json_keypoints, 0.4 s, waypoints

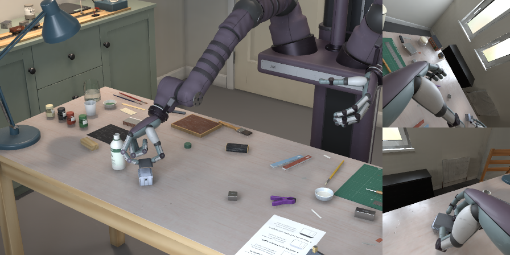R 884 -170 52, 39 43 -81, 74 -68 0, 21, tips 16 16 122, 15 66 123, 7 36 71, -9 34 62, -22 34 56. L 578 255 263, 67 -72 -19, -61 -68 41, 114, tips 15 24 137, 21 -109 141, 4 -109 141, -13 -110 136, -28 -111 118. Camera 2007 874 889, -72 -55 -43, -61 79 -2
{"right": {"points": [836.7, -221.4, 149.4, 868.9, -155.8, 52.1, 898.8, -183.3, 51.9], "thumb": [16.0, 15.6, 122.3], "index": [15.1, 66.0, 123.1], "middle": [6.6, 36.2, 71.0], "ring": [-9.1, 34.3, 61.7], "little": [-22.2, 33.5, 55.8]}, "left": {"points": [498.1, 341.7, 285.8, 536.8, 209.8, 289.8, 619.3, 300.6, 235.3], "thumb": [15.0, 24.4, 137.4], "index": [21.1, -109.3, 140.6], "middle": [4.0, -109.3, 140.5], "ring": [-12.6, -110.0, 135.9], "little": [-28.0, -111.1, 118.1]}}

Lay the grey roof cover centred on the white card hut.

{"right": {"points": [842.8, -214.1, 135.8, 880.5, -153.7, 38.4, 899.3, -171.0, 38.3], "thumb": [15.9, 18.4, 121.3], "index": [15.3, 62.4, 121.9], "middle": [6.6, 36.3, 71.0], "ring": [-9.2, 34.0, 62.3], "little": [-22.3, 33.2, 56.0]}, "left": {"points": [498.3, 341.6, 285.7, 536.8, 209.7, 289.6, 619.4, 300.5, 235.3]}}
